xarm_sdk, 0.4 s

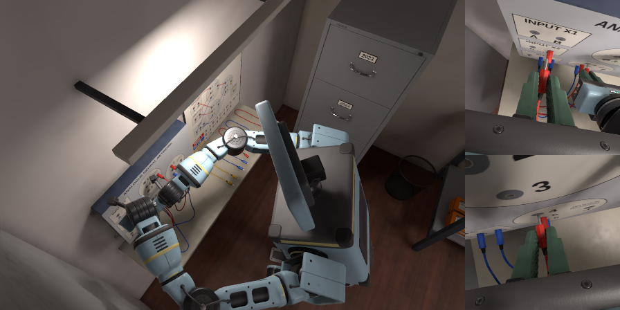R 665 41 179, 47 -11 -88, -32 -94 -5, 11. L 670 177 352, 44 -16 -88, -33 -94 0, 11. Base. Camera 253 468 1346, 12 -53 -84, -97 -23 1
right.set_servo_cartesian([665.5, 40.7, 179.0, -176.6, -28.8, -20.6])
right.set_gripper_position(89)
left.set_servo_cartesian([670.3, 176.6, 351.7, 179.8, -28.0, -19.3])
left.set_gripper_position(89)
base.move(0.0, 0.0, 0.0)

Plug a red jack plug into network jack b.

right.set_servo_cartesian([668.9, 39.4, 179.2, -176.5, -28.8, -20.6])
right.set_gripper_position(0)
left.set_gripper_position(2)
base.move(0.0, -0.1, 0.0)
